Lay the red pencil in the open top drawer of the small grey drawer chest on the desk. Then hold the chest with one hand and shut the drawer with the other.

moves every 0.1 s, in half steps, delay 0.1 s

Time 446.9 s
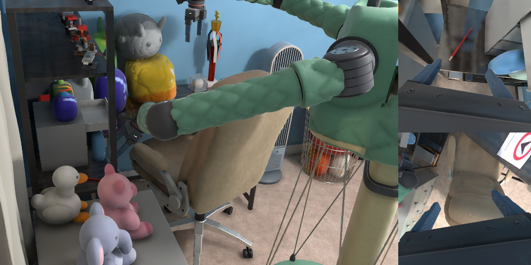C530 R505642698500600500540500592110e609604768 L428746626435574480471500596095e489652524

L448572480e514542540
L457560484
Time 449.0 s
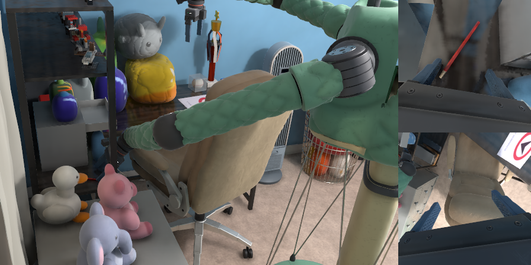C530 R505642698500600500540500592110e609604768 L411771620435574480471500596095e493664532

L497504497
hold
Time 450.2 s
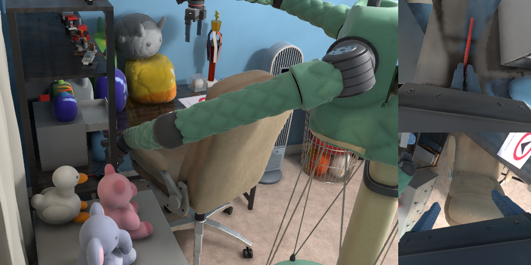C530 R505642698500600500540500592110e609604768 L411771620435573481472500596007e493664532

hold
hold
L501498496
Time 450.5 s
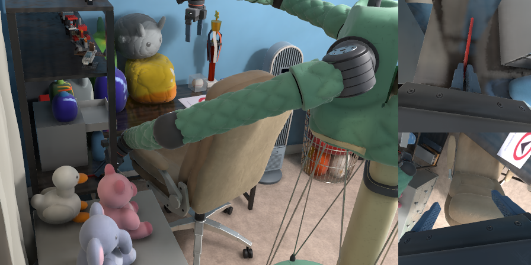C530 R505642698500600500540500592110e609604768 L411771620435573481472500596007e493664532

L503490495
L505474497
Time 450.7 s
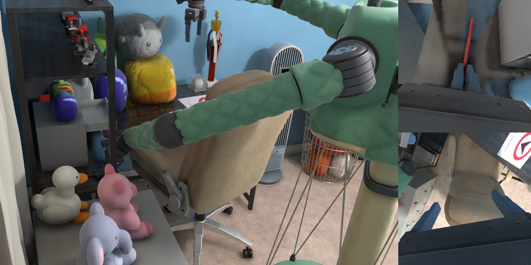C530 R505642698500600500540500592110e609604768 L411771620435573481472500596007e493664532

L508460500
L510454500
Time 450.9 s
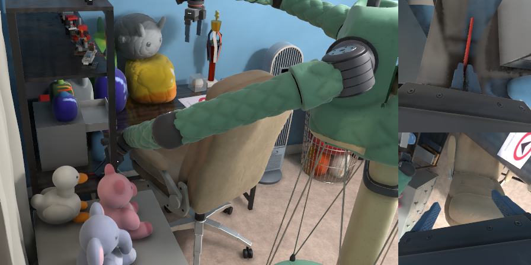C530 R505642698500600500540500592110e609604768 L412768620435574481472500596007e493663531

L511456502e494486508
L506466501e495488514
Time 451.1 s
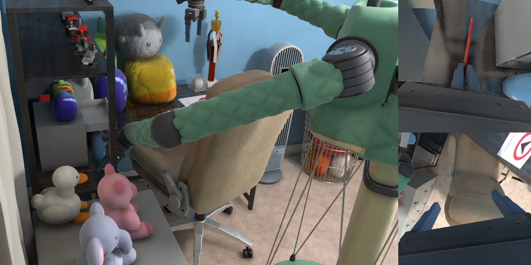C530 R505642698500600500540500592110e609604768 L413764620435574481472500596007e492660528

L504478499
hold
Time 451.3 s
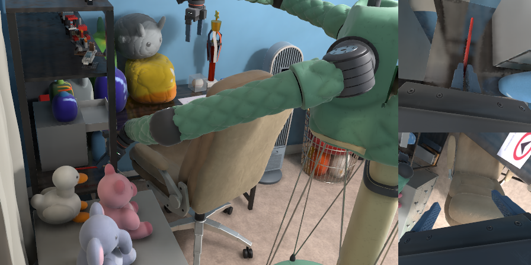C530 R505641698500600500540500592110e609604768 L413761620435574481472500596007e491658528

hold
L501496498
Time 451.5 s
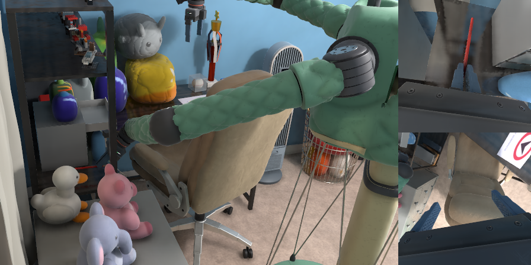C530 R505642698500600500540500592110e609604768 L413760620435574481472500596007e491657527

hold
hold
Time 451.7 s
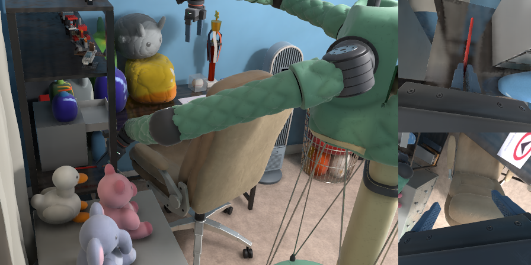C530 R505642698500600500540500592110e609604768 L413760620435574481472500596007e491657527

hold
L504484501498502500500
L509470502496504499500
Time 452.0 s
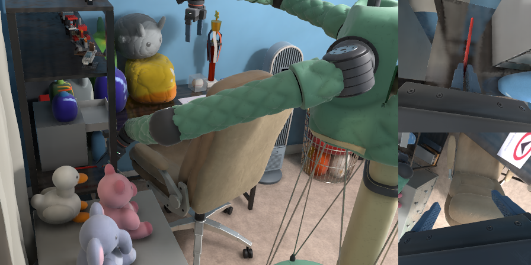C530 R505642698500600500540500592110e609604768 L413760620435574481472500596007e491657527

L517448502491508498500
L524430505487512497500e487466505
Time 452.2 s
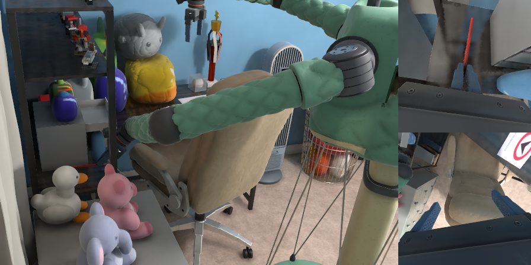C530 R505642698500600500540500592110e609604768 L414757621435573481473502596007e490656526

L529412508483516498500e484452502
L531402511483520498500e484448500
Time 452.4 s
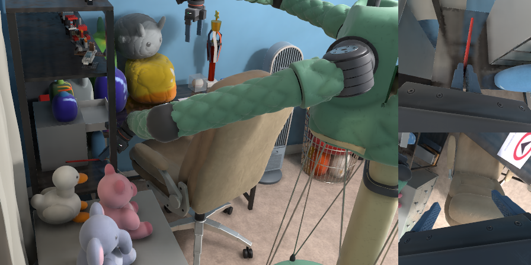C530 R505642698500600500540500592110e609604768 L417750621435573480478507597007e489651524

L535398516484524500500e485446497
L536396522486528501500e486442495
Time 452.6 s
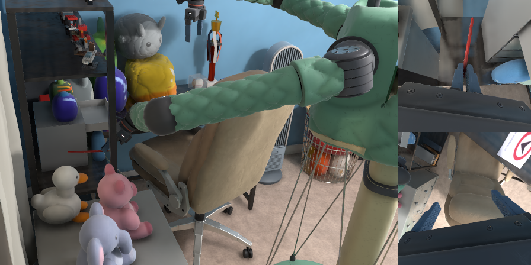C530 R505642698500600500540500592110e609604768 L420740623434572481485513598007e487645522

L538398528490532500500e488446495
L535404535492534502500e491450496
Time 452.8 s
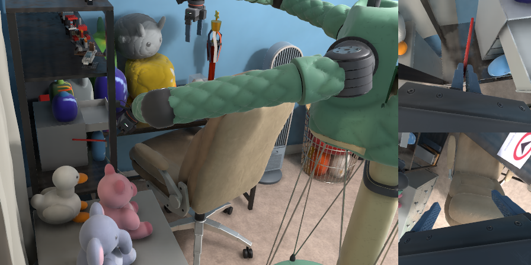C530 R505642698500600500540500592110e609604768 L424728625431571484496518598007e485637520

L528418539493534504500e493458504
L514436542494534501500e494466510
